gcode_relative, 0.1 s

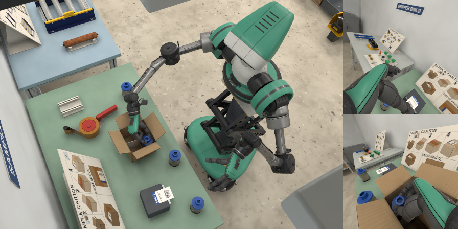R 623 27 113, -40 58 -71, 82 57 0, 12, tips 15 29 124, 15 65 125, 6 45 63, -10 43 56, -22 42 51. L 507 382 330, 75 -35 -55, -42 -91 1, 96, tips 15 12 123, 21 -106 124, 4 -106 125, -13 -107 122, -28 -104 102. Base. Camera 913 703 1577, -27 -44 -86, -88 46 5

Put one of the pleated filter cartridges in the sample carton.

T1 G91 G1 X0.2 Y-0.4 Z-0.6 A0.0 B0.0 C0.0 S0.0
